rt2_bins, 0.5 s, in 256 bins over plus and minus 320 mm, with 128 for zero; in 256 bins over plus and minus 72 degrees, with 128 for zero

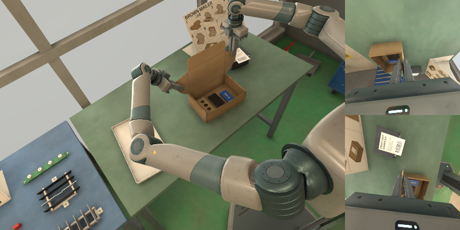R 728 -189 1050, -2 0 -100, -100 -1 2, 7. L 724 138 1009, -2 -64 -77, 100 1 -3, 8. Base. Camera 21 477 1869, 55 -21 -81, -51 -85 -13

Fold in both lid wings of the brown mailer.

0 123 129 128 127 128 104 255 124 128 128 129 128 152 253 128 128 128
